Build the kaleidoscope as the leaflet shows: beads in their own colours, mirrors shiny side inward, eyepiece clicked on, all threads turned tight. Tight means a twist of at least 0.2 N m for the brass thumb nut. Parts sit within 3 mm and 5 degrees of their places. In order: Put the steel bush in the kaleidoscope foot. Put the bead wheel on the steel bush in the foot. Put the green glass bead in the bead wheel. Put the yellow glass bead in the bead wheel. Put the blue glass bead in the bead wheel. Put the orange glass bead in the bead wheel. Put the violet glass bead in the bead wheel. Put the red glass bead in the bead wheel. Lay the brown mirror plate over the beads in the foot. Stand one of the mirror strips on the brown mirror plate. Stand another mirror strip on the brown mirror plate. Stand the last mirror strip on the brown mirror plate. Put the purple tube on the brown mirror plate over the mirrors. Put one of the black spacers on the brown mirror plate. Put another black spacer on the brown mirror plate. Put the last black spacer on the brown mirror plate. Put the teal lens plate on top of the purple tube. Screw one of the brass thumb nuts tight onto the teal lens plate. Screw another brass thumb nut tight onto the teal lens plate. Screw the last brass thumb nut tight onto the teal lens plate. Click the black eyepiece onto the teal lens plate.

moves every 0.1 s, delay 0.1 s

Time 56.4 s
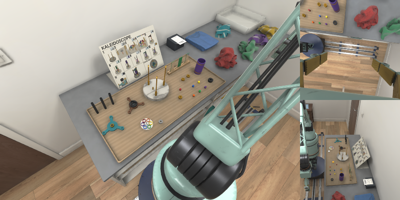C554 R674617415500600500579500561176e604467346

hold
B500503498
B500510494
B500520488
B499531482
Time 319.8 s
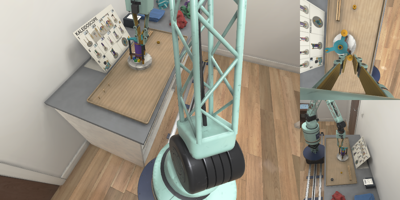C554 R486622451501600501588499453024e509460364

R500500500500540501500
R500500500500541500500
R500500500500541500500
R500500500500541500500
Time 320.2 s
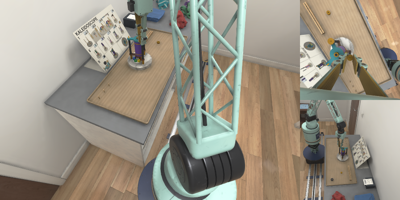C554 R486622451501600500544499410024e509461364

R500500500500541500500
R500500500500541500500
R500500500500541500500
R500500500500540500500
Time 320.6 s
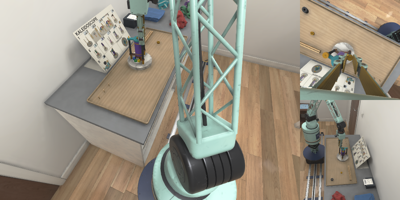C554 R486622451501600499483499401024e509461365

R500500500500540500500
R500500500500541500500
R500500500500541500500
R500500500500534500510
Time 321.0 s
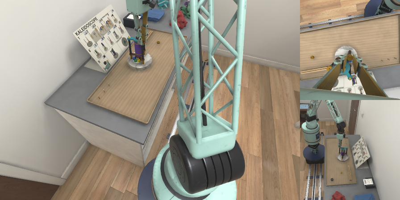C554 R486622451500600499429499429024e509461365

R500500500500518500509
hold
R500500500500500500500
R500500500500493500500
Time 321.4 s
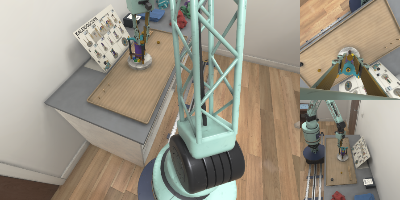C554 R486622451500600499410499455034e509461365

R500500500500478500500
R500500500500465500500
R500500500500460500500
R500500500500460500500
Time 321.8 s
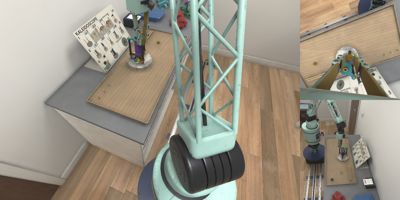C554 R486622451500600499428499431034e509461365

R500500500500460500500
R500500500500460500500
R500500500500460500500
R500500500500460500500
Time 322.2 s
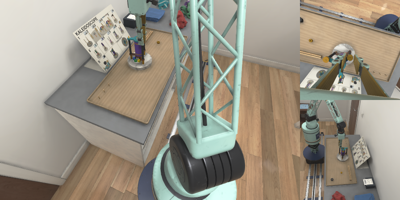C554 R486622451501600499481499402034e509461365

R500500499500460500500
R500500499500460500500
R500500500500461500500
R500500500500461500500
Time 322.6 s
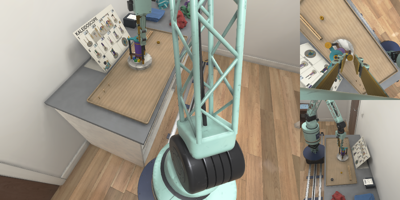C554 R486622451501600500541500409034e509461364

R500500500500460500500
R500500500500460500500
R500501500500460500500
R501500500500460500500
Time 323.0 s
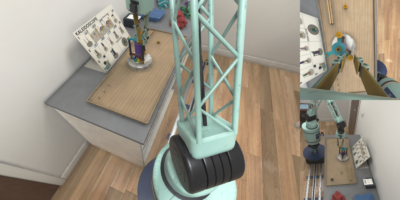C554 R486622451501600500586500448034e509460364

R501500500500460500500
R500500500500460500500
R500500500500460500500
R500500500500460500500
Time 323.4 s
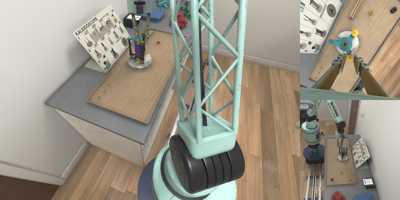C554 R486622451500600501600500507034e509460364

R500500500500460500500
R500500500500461500500
R501500500500461500500
R500500500500460500500
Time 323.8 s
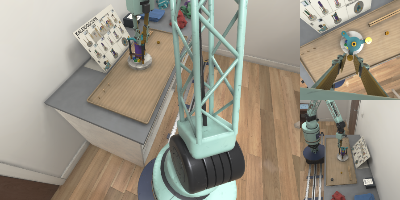C554 R486622451500600501578500563034e509460364

R500500500500460500500
R500500500500461500500
R500500501501461500500
R500500501501460500500
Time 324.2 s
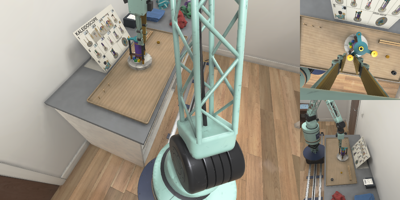C554 R487622451500600500527500596034e510460364

R500500500500460499500
R500500500500460499500
R500500500500469500500
R500500500500486500500
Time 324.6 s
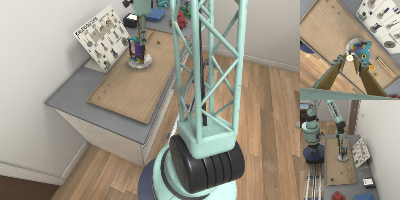C554 R487622451500600501467499594034e510460364

R500500500
R500500500500500500500
R501500500500500500484
hold
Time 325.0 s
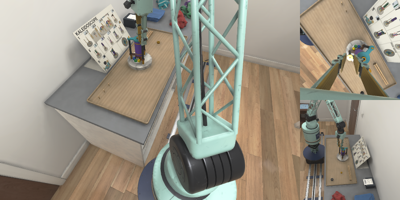C554 R487622451500600501455499589034e510460364

hold
hold
hold
hold
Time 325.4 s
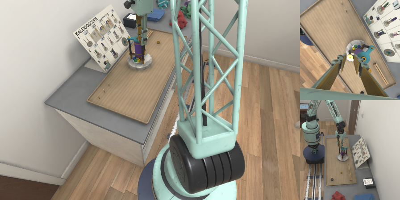C554 R487622451500600501455499589034e510460364

hold
hold
hold
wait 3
R499500500500515500490
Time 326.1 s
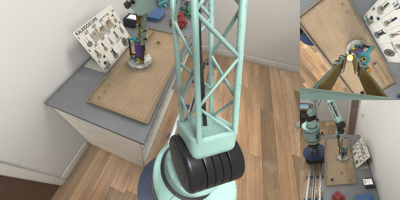C554 R487622451500600500455500589024e510460364

R499500500500531500500
R500500500500537500500
R500500500500536501500
R500500500501536501500
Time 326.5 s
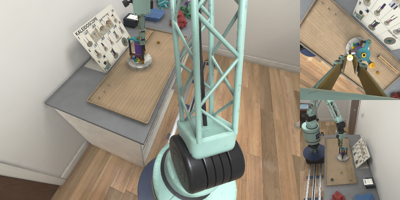C554 R487622451500600500490500600024e509460364

R499500500500536500500
R499500500500536500500
R499500500500536500500
R500500500501536500500
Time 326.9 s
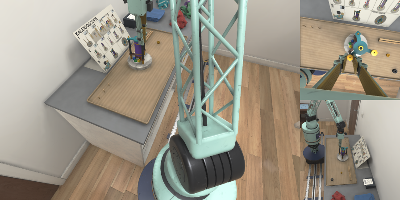C554 R487622451501600500544499590024e509460364

R499500501500536500500
R500500501500536500500
R500500501501536500500
R500500501501536501500
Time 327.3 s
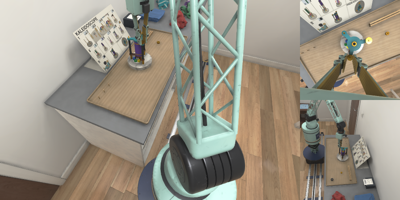C554 R487622451501600500585499553024e509461364

R500500501501536500500
R500500501500536500500
R500500501500536500500
R500500501500536500500
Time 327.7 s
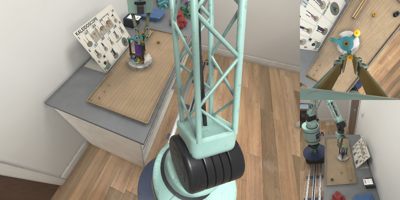C554 R486622451501600500600499501024e509460364

R500500501500536500500
R500500501500536500500
R500500501500536500500
R500500501501535500500
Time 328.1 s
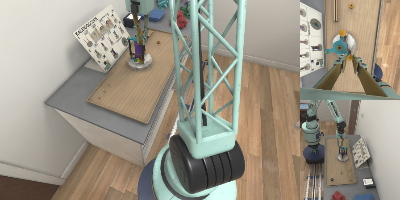C554 R486622451501600500585499448024e509461364

R500500501501535500500
R501500501500536500500
R501500501500535500500
R501500500500526500500
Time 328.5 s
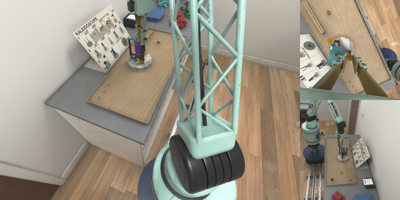C554 R486622451501600500546499411024e509461365

R501500500500517500500
R501500500500513500500
R501500500500513500500
R501500500500513500500
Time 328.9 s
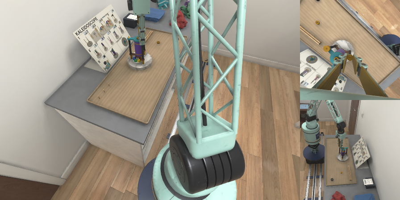C554 R486622451500600499517499401024e509461365

R500500500500495500500
hold
hold
hold
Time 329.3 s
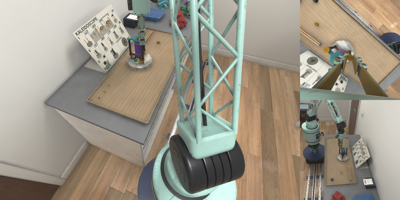C554 R486622451500600499516499401024e509461365

hold
R500500500500506500500
R500500500500514500500
R500500500500518500500
R500500500500518500500
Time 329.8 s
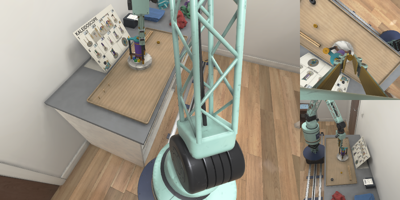C554 R486622451500600499507499400024e509461365

R500500500500518500500
R500500500500519500500
R500500500500519500500
R500500500500518500500
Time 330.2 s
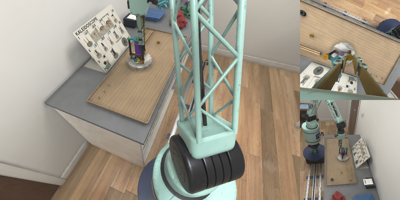C554 R486622451500600500481500402025e509461365

R500500500500518500500
R500500500500518500500
R500500500500518500500
R500500500500517500500
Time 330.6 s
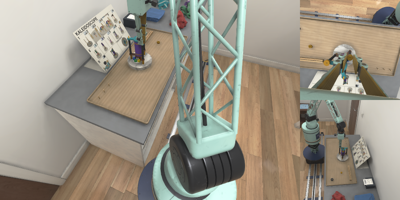C554 R486622451500600500456500410026e509461365

R500500500500511500500
hold
hold
R500500500500500500510
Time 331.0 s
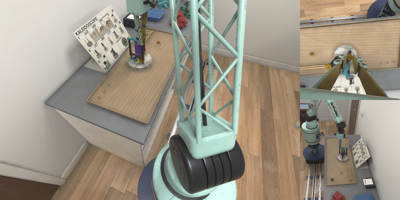C554 R486622451500600500442500419026e509461365

hold
hold
hold
hold
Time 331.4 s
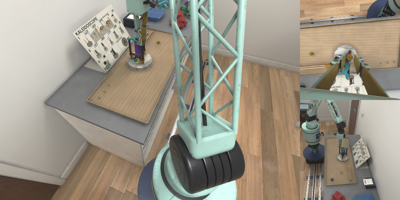C554 R486622451500600500442500419036e509461365

hold
R500493500
R500484500500499500500
R502472503500495500500
R503467508500490500504
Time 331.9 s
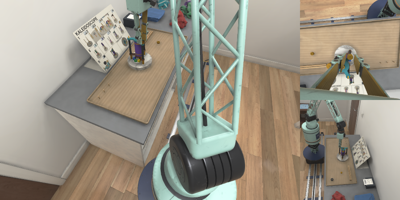C554 R486619451500600500442500418036e510460363

R506474516499479500500
R509487523499469500500
R511499528499465500500
R511504528500465500500
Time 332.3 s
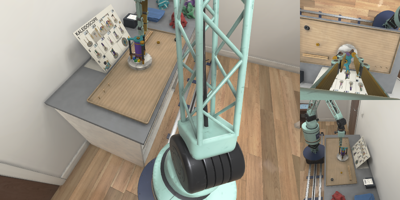C554 R489608458500600500469500405036e512459362

R511509528501465500500
R511512528501465499500
R511513528501465499500
R511515528501465500500
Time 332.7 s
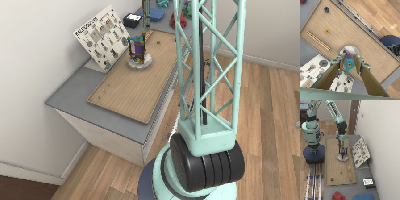C554 R493611470500600499522499403040e513465372

R512517529502465500500
R511517529502465500500
R510519529502465500500
R512521530502465500500
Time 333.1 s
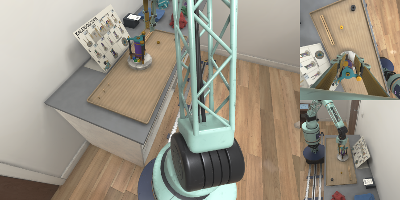C554 R498618482500600499569499428040e515474383

R512523531502465500500
R512524532502465500500
R512527532502465500500
R513529533502465500500
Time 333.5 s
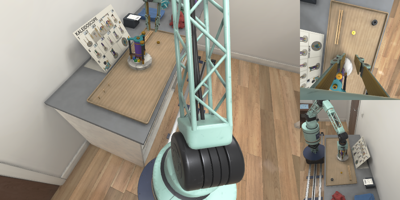C554 R503627496500600499596499473040e517485395

R514532536502465500500
R514536538502466500500
R515541538502471500500
R514543536502477500500
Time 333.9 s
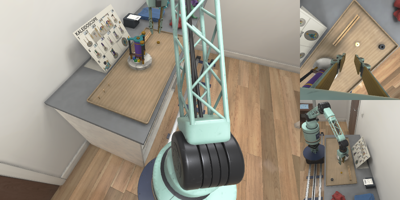C554 R509641511500600498597500526040e519501408

R511541529503487500500
R508536521503495500500
R504526512
R501518505
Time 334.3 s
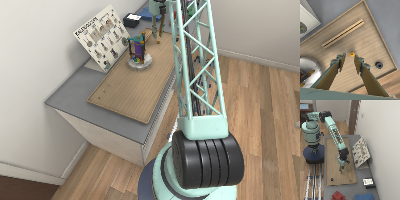C554 R514658523500600498588501548040e522520420

R500510501
R500504500
hold
hold
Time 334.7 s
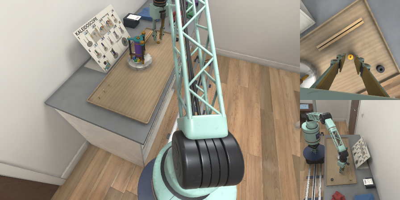C554 R515663525500600499588500548040e522522422

hold
hold
R502506499
R504512498500501500500
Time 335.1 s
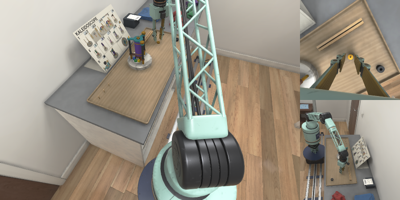C554 R515663525500600500588500547040e522522421

R504515498
R502513500
R500508501
R500505500
